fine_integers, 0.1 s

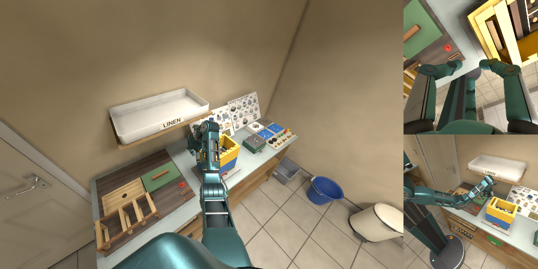R 339 481 1142, 5 2 -100, 49 -87 0, 38, tips 0 -27 153, 23 13 152, -24 14 153. Base. Head 55 42. Camera 77 69 1741, 43 61 -67, 82 -57 0
33902,48080,114210,-30308,-7872,-772,3780,0,-2680,15261,2336,1348,15236,-2411,1392,15293,0,0,0,9594,7321

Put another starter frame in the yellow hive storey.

31884,47912,110921,-30326,-7877,-700,3790,0,-2689,15259,2335,1375,15231,-2397,1342,15283,8,0,-3,9586,7321
